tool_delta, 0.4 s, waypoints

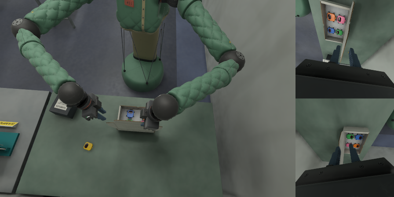R -205 705 217, 36 92 -12, -15 19 97, 28. L -2 654 177, -34 94 3, -9 0 -100, 28. Base. Camera 922, 2 92 40, 100 -2 0

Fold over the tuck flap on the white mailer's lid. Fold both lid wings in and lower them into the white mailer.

R509482512491487534500 L500499500 B500500500
